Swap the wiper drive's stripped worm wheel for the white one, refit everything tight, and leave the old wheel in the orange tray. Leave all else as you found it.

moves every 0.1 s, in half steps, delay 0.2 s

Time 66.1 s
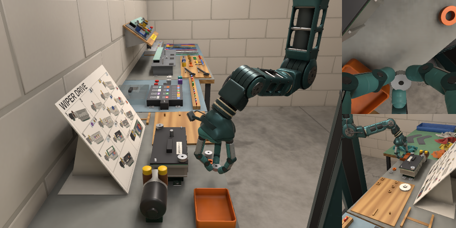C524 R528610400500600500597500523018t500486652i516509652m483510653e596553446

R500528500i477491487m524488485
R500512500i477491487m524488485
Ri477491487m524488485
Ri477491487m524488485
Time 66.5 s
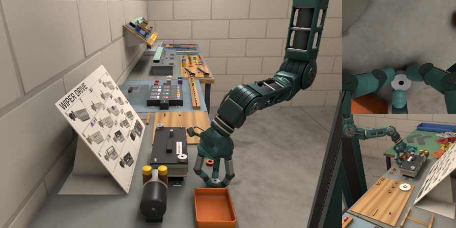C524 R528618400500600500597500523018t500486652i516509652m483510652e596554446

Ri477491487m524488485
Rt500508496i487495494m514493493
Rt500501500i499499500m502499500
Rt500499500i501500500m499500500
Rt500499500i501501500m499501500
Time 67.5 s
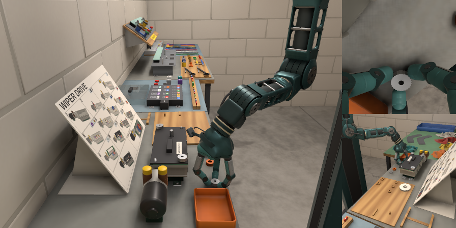C524 R528618400500600500597500523024t500482651i519511652m480511652e596554446

Ri502501500m498501500
R500488500
R500466500
R500438500
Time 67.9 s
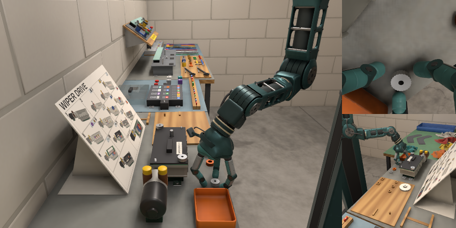C524 R528618400500600500597500523041t500472652i525514652m475515652e596554446

R500408500m501500500
R496392506500506500500
R486392517500518500500
R472414530499534498500
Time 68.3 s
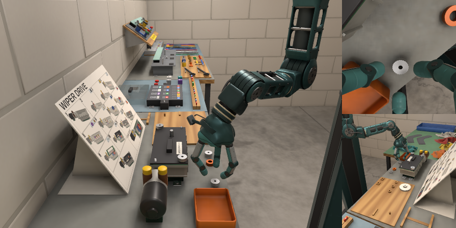C524 R528605400500600500597500523041t500471652i525515652m474515652e596553446

R460454544501550497500
R455486551502558499500
R454500553502562499500
R454500555500562500500
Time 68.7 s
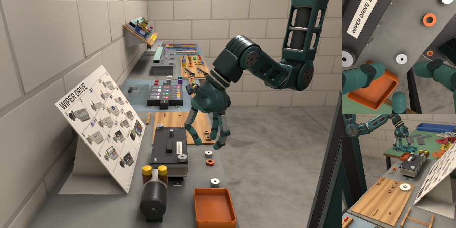C524 R523588407500600499600500499041t500471652i525515652m475514652e591553443

R454500555501562502500
R454500555503560501500
R454500553502560499500
R454500553502560499500
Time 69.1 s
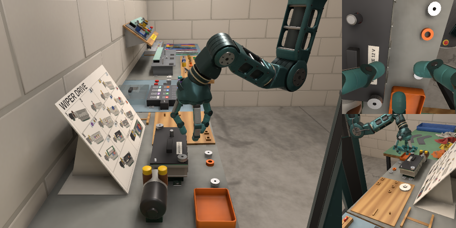C524 R512588420500600499586500449041t500471652i525515652m475514652e581552439

R454500553502562499500
R454500553502562499500
R454500553502560499500
R454500555501560502500
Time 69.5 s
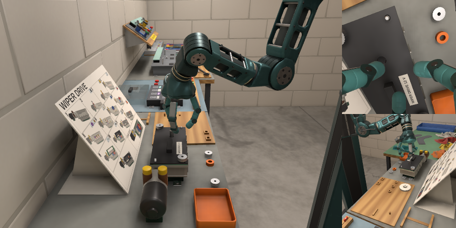C524 R502588432500600499555499416041t500471652i525515652m475514652e569549437

R456500554501560502500
R460500548502554499500
R468504536502540499500
R481506521500524500500
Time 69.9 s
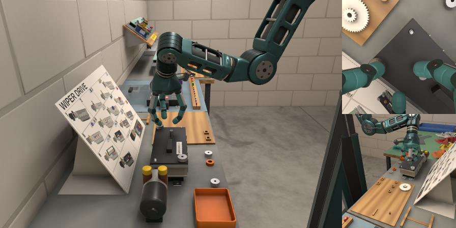C524 R493588442500600499518499402041t500471652i525515652m475514652e560546438

R492504508500510500500
hold
hold
R500498500
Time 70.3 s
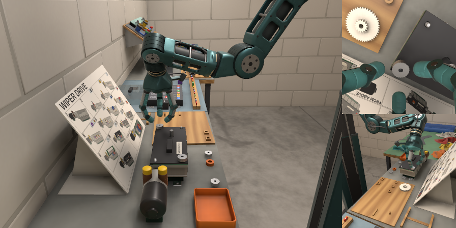C524 R489589448501600500497500400041t500471652i525515652m475514652e552542439

hold
R500508500
R500524500
R502532499
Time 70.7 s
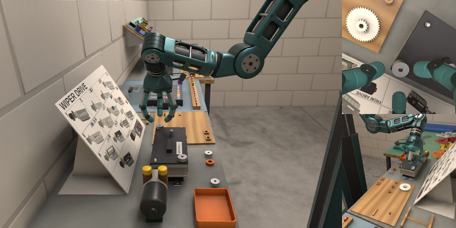C524 R489589447500600500497500400041t500471652i525515652m475514652e553542439

R503530501
R502522499
R500510500
hold
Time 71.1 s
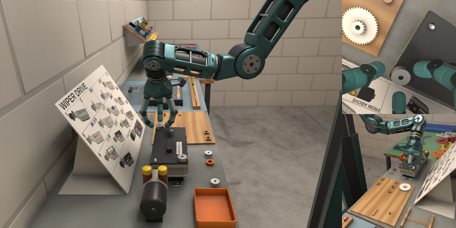C524 R489594447500600500497500400041t500471652i525515652m475514652e553543439

hold
Rt500505500i496498500m504498500
hold
Rt500505500i496498500m504498500
Rt500505500i496498500m504498500
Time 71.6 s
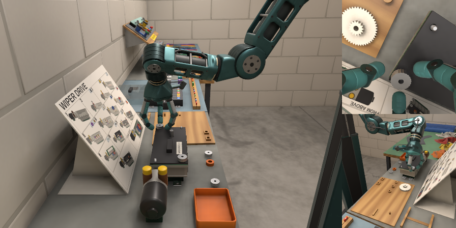C524 R489595447500600500497500400039t500472653i525514652m476514652e553543439

Rt500505500i496498500m504498500
Rt500505500i496498500m504498500
Rt500505500i496498500m504498500
Rt500505500i496498500m504497500
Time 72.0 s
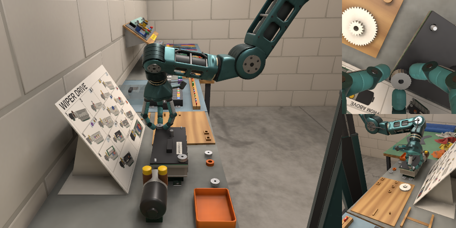C524 R489595447500600500497500400027t500480653i520511652m481511652e553543439

Rt500504498i495497498m505497498
Rt500514492i481489489m519489489
Rt500524485i470483478m531482477
Rt500527482i466480473m534480472
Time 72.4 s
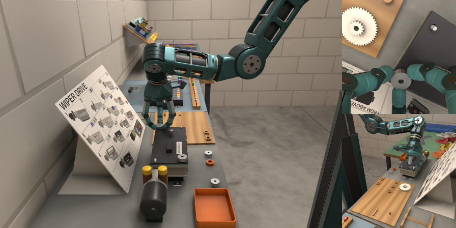C524 R489595447500600500497500400020t500484652i517510652m483510653e553543439

R500500500500478500500t500526483
R499498498500434500500m533481474
R499498498498398501500t500525484
R501498497499384503500
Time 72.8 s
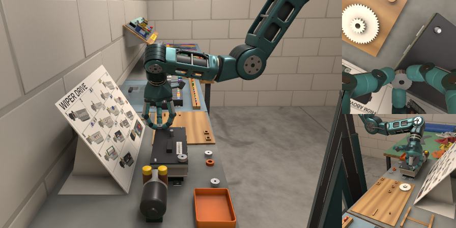C524 R489596448501600500510500400018t500485651i517510652m485509651e554543440

R501498497501380502500
R501498497501380502500
R502498499499404503500
R503498501499450503500
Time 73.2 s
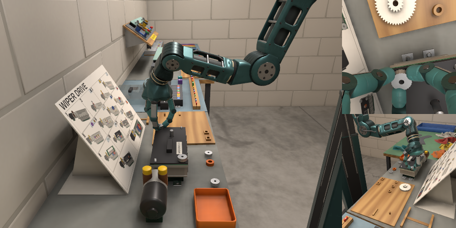C524 R488596447501600500581499442018t500485651i516509652m484509651e566548442

hold
hold
Rt500521488i472484480m528485480
Rt500508496i488493494m512494494
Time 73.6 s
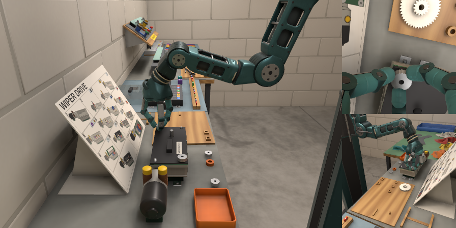C524 R488596447500600500596500471018t500485651i516509652m484509651e570550444

R503498501t500499500i500500501m500500501
Rt500499500i501500500m499500500
Rt500499500i501501500m499500500
Rt500499499i502501499m499501499
Rt500495499i504503499m497502499
Rt500489500i507504500m492504499
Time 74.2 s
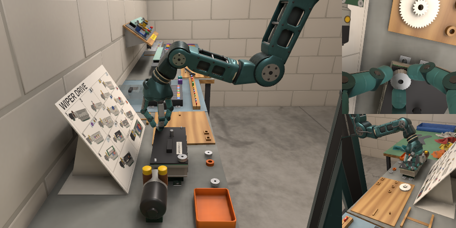C524 R488595447500600500596500471023t500482652i518510652m482511653e570550444

Ri505503501m493504500
Rt500495501m496502501
R500500500500504500500t500499501
R500498500500534500500
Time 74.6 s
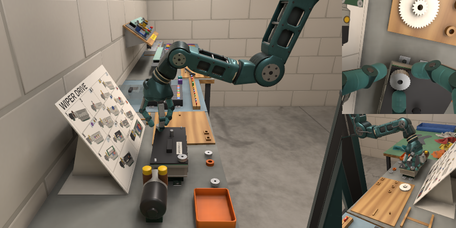C524 R488595447500600500596500471038t500473652i524514652m476514652e570550444

R500494500500570500500i501500500
R500494500500590500500
R499498503502594499500
R495502518502594499500
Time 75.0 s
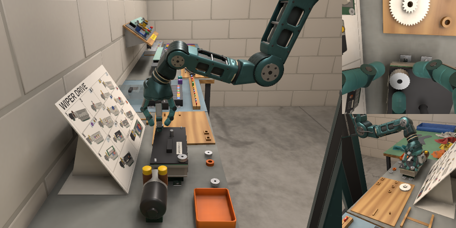C524 R489595447500600499585500447040t500472653i524514653m475514653e568549443

R490504533500594500500
R510502528500596500500
R533500516500588500500
R524500500500524500500
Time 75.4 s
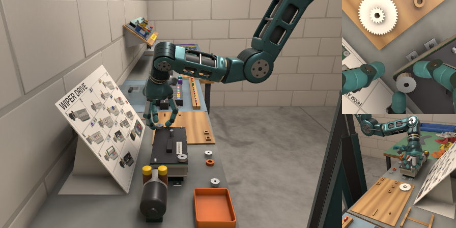C524 R488595451500600500531500405041t500472653i525514653m475514653e559545441

R500500491499448498500
R494500485499408498500
R502500486499398498500
R510502493500398500500m504498499
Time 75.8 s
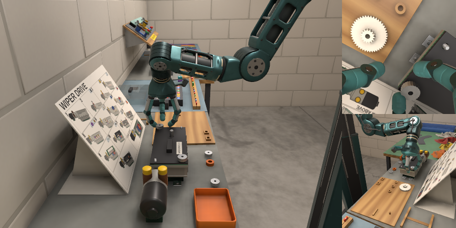C524 R491595452499600500512500401042t500472653i525514653m473516653e559545442

R513502505501398502500m506497498
R508500518501398502500m507496498
R500500524501408502500m508495497
R509500505501472502500m509495497
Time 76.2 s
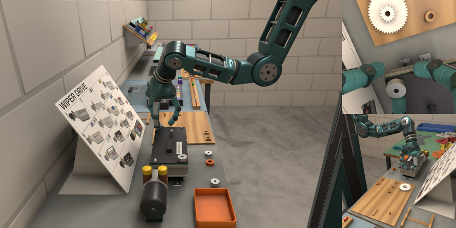C524 R492595451501600499581499442044t500472653i525514653m471517654e571550445

R519498479501548502500
R500500465501588502500
R467500469501598502500m499501501
R458498499500598500500m497502502
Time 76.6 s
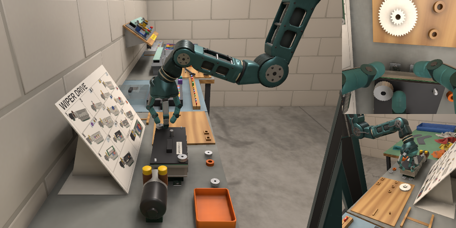C524 R494595451501600500587499450038t500472653i525514653m478513651e574551445

R470498531500598500500m496502502
R504500533500598500500
R534500518500590500500m499501500
R527498501500526500500
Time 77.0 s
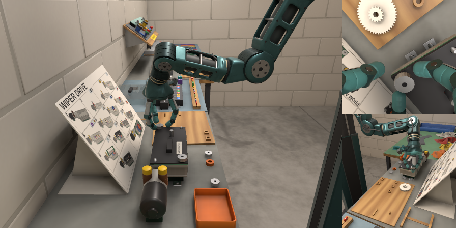C524 R488595450500600500532500405040t500472653i525514653m476514653e559545441

R500498491500448500500
R494500485499408498500
R500502485499398498500m503498499
R508502494500396500500m505497498
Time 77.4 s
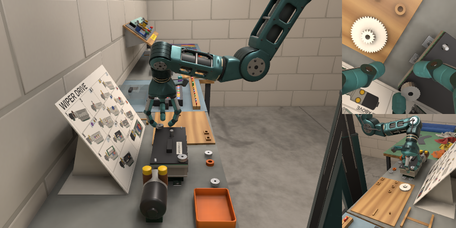C524 R490595452499600500521500402043t500472653i525514653m472516653e561546442

R513500505501398502500m506496498
R510500517501398502500m507496498
R502500525501408502500m508495498
R509500505501472502500m509495497
